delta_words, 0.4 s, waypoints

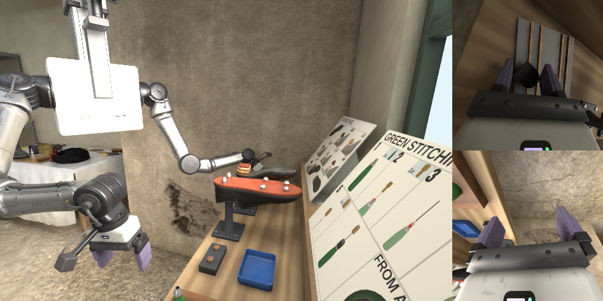R -237 355 405, 12 99 8, -98 10 19, 94. L 234 411 1059, 68 67 -28, -11 -28 -95, 49. Base. Camera 456, 0 23 97, 100 0 0

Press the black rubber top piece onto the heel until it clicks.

R right 0 L left 55 up 99 near 88 tipaway 6 cw 24 tipright 3 close 10 B500500500
